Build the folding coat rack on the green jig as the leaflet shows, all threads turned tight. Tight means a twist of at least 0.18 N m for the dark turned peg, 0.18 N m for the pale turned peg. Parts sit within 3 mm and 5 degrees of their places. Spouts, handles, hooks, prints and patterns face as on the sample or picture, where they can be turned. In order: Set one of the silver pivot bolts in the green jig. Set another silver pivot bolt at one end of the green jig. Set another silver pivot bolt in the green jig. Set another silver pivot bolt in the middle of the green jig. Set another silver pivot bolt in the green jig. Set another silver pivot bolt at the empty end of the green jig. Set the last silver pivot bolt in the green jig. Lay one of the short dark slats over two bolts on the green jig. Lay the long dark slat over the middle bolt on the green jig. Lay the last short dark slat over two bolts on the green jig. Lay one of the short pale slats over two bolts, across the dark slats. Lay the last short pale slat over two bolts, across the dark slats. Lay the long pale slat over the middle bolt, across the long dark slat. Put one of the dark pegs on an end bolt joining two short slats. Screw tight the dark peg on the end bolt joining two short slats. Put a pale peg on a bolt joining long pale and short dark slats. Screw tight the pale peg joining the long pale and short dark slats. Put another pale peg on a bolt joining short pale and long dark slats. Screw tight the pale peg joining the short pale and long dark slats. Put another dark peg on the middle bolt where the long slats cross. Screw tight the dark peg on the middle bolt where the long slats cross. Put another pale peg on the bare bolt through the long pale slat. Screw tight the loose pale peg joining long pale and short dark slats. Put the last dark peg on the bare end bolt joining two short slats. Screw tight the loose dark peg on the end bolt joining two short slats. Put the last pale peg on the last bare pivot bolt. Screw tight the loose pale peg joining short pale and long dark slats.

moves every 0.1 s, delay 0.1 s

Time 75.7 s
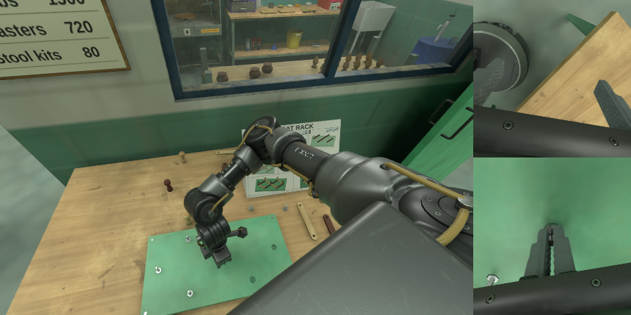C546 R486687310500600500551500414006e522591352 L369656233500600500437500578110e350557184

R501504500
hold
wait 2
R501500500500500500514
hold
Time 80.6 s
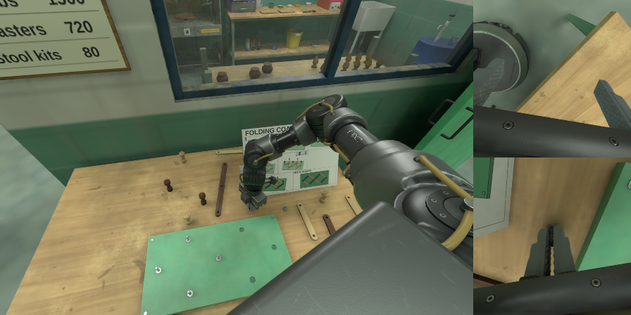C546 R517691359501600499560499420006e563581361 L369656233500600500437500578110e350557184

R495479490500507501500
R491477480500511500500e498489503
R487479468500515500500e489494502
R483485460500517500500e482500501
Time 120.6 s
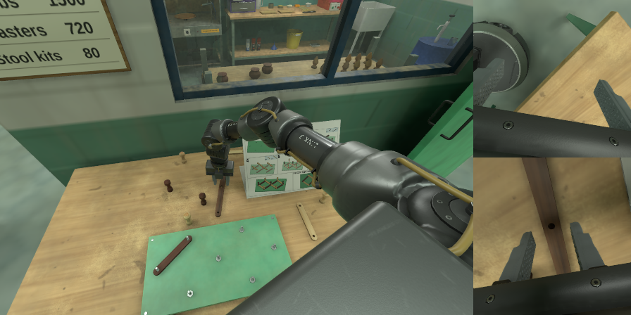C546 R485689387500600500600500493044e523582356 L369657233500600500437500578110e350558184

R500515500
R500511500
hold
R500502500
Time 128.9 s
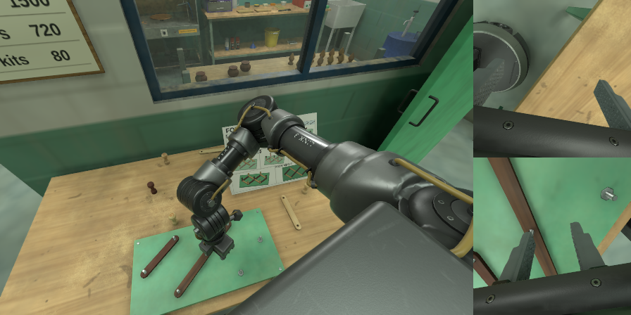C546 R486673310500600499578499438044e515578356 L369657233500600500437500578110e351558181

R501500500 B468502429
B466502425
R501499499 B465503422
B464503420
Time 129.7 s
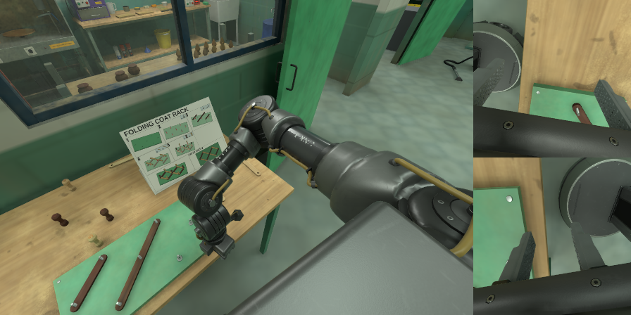C546 R486673310500600499578500438044e514578356 L369657233500600500437500578110e350558182

B476502449
R499500500 B480501458
L499500500 B486501471
R498500500 B492501482
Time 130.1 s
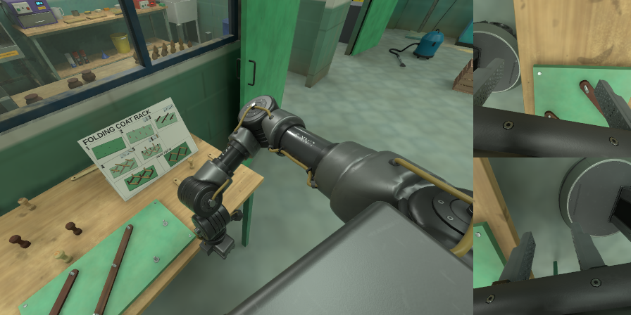C546 R486673310500600500578500438044e516579356 L369657233500600500437500578110e350558184

L498501499 B498501492
B507501495
B518501491
B529500482
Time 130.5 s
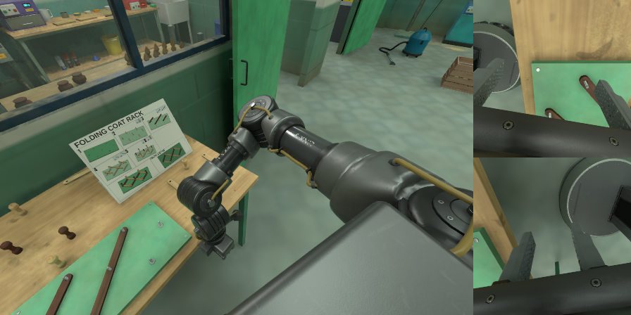C546 R486673311500600500578500438044e518579355 L369657233500600500437500578110e350558184

B539500474
B547499469
L500500504 B555499466
B561498463
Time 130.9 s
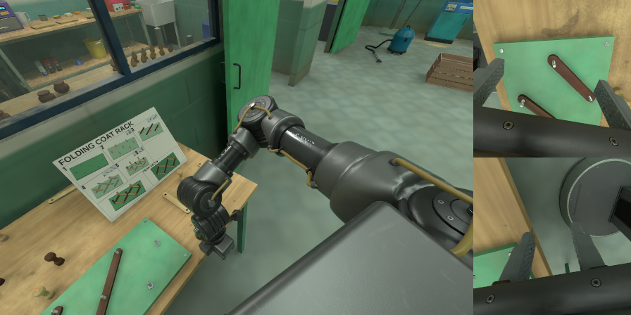C546 R486673310500600500578500438044e518579355 L369657233500600500437500578110e350558184

B565498462
B568497459
B569497460
B567497461
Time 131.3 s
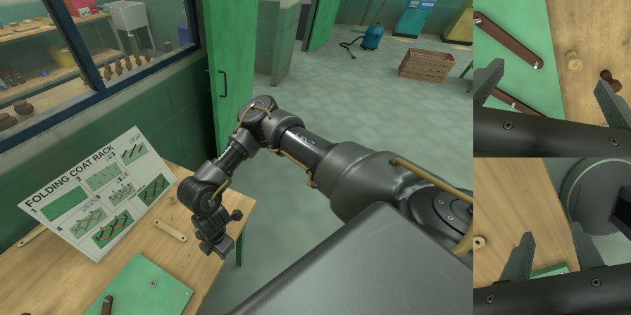C546 R486673310500600500578500438044e518578352 L369657233500600500437500578110e353558179

B565497464
B559498467
B552498472
B544498476
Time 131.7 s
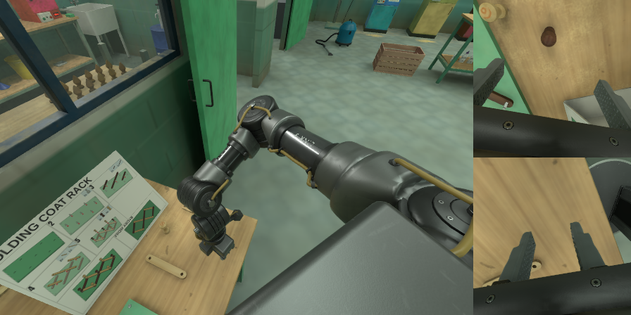C547 R486674310500600499578499438044e519578354 L369657233500600499438500578110e351557183

B536499480
B525499488
L501499497 B514499493
B504499500
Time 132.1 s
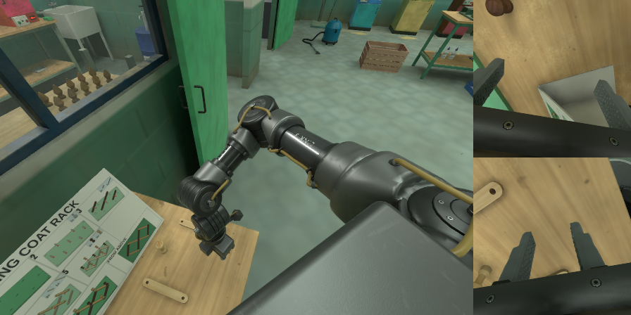C547 R486674309500600499578499438044e519578353 L369657233500600499438501578110e351557183

B500499509
B499499518
B500499527
R498501501 L499501501 B500499536
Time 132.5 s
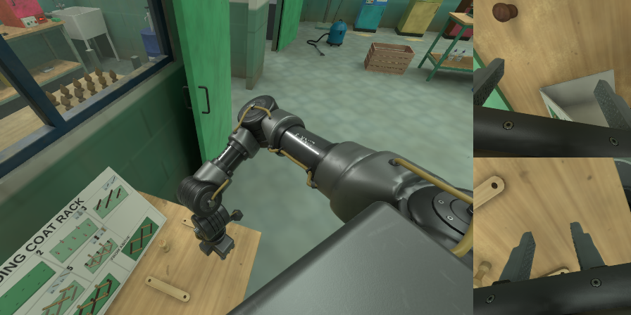C546 R486673310500600500578500438044e519579355 L369657233500600500437500578110e349558186

B500499544
B500499553
L501500497 B500499560
B500499565
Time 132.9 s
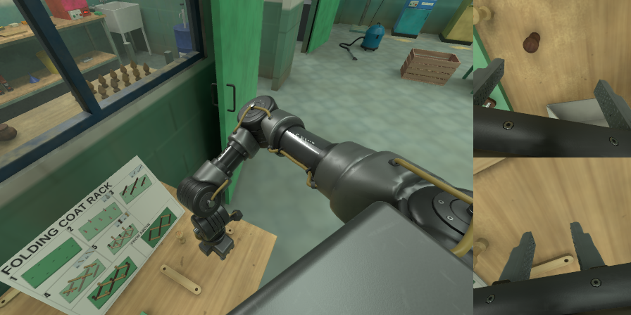C546 R486674310500600499578499438044e521579354 L369657233500600500437500578110e350558187

L500500499 B500499570
B500499575
R499500500 B500499579
L500499499 B500499582
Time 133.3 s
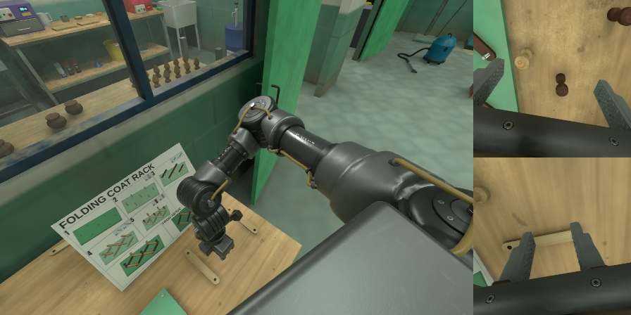C546 R486674310500600499578499438044e518579354 L369657232500600500437500578110e350558183

R500499499 B500499583
B500499582
L501500500 B500499583
B500499580
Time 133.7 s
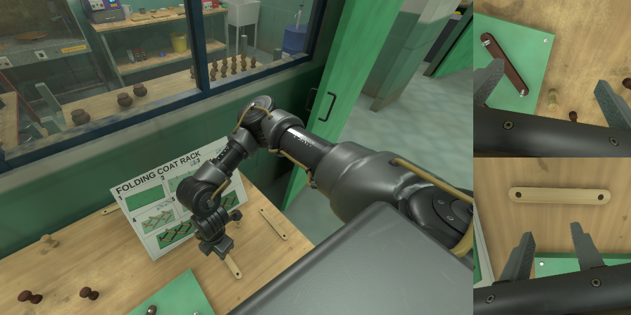C546 R486673310500600499578499438044e522579354 L369657232500600500437500578110e350558188

B500499576
B500499572
B501499566
B501499561
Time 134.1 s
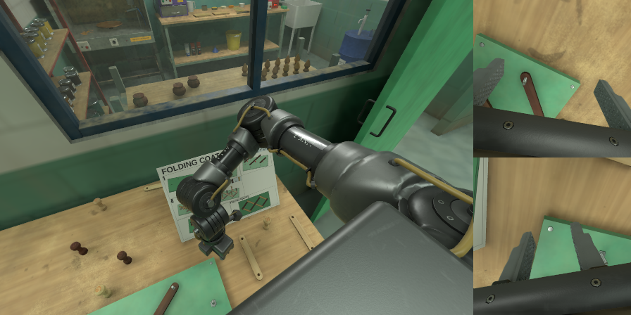C546 R486673310500600500578499438044e518578355 L369657232500600500437500578110e351558183

B501499555
B500499546
R501500500 L501499501 B500499538
B500499528
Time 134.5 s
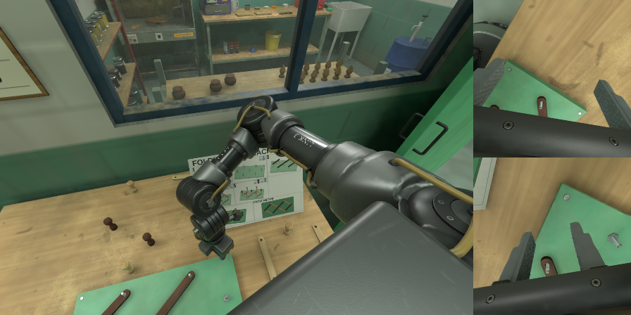C546 R486673310500600500578499438044e518578355 L369657232500600500437500578110e351558183

B501499519
L500500502 B501499510
R501500501 L500500503
R501500501
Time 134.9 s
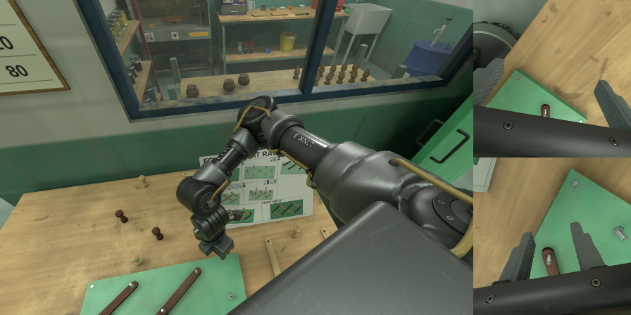C546 R486673310500600500578500438044e518579355 L369657233500600500437500578110e350558184

hold
hold
R501499500 B500500500
R506495502500499500500
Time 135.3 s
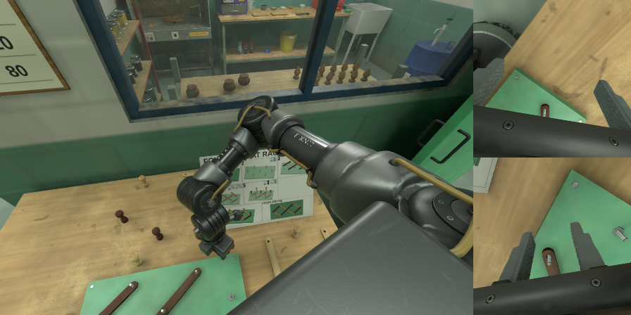C546 R486673310500600500578500438044e518578355 L369657233500600500437500578110e350558184

R513492506500497500500
R525491511500494500500
R538492516500492500500
R548495520500490500500
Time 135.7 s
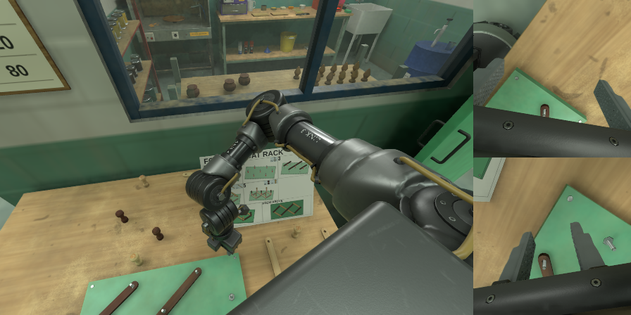C546 R493670313500600500582500442044e524576357 L369657233500600500437500578110e351558184

R553497522500489500500
R554499522500489500500e565492511
R553500522500490500500
R554500523500489500500
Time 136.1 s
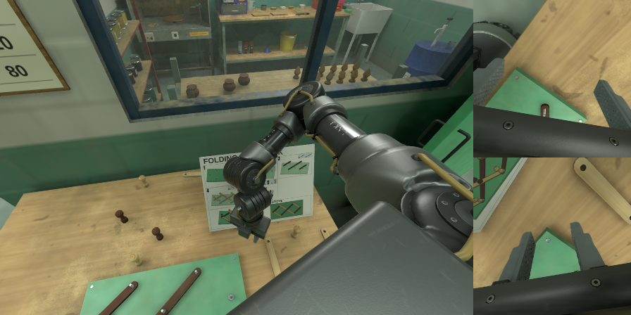C546 R517669323500600499590500457044e554573363 L369657233500600500437500578110e350558184

R555500523500489500500
R555500522500489500500
R555500522500489500500
R553500522500489500500e568487476
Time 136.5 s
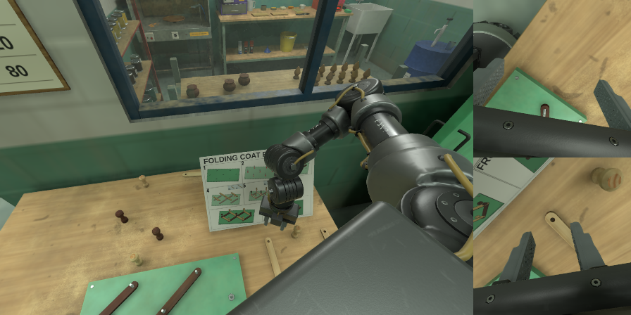C546 R537669331500600499595500470044e579571360 L369657233500600500437500578110e350558184

R554500523500489499500e563487472
R553500523501489500500e558486468
R553500522501489500500e555488465
R553500523500489500500
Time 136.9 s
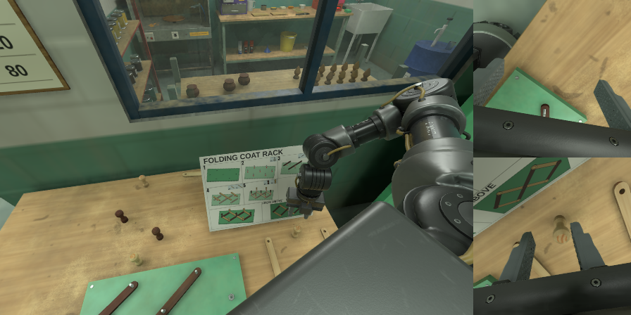C546 R562669341500600500599500487044e612564345 L369657233500600500437500578110e350558184

R553500525500488500500
R551499529500486500500
R547499533500483500500
R540500539500476500500
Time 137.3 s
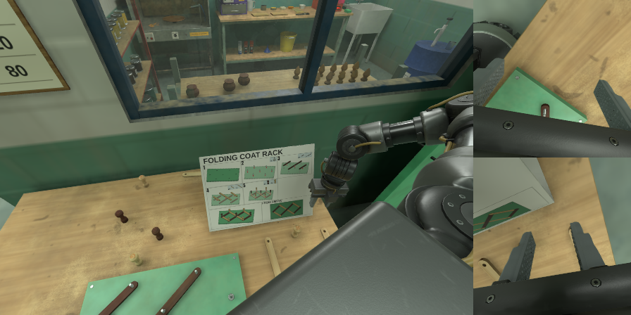C546 R582669353500600499600500506044e625561333 L369657233500600500437500578110e350558184

R534500546501470500500
R525500552501466499500
R517501555500464499500
R508501557500462500500e471499529
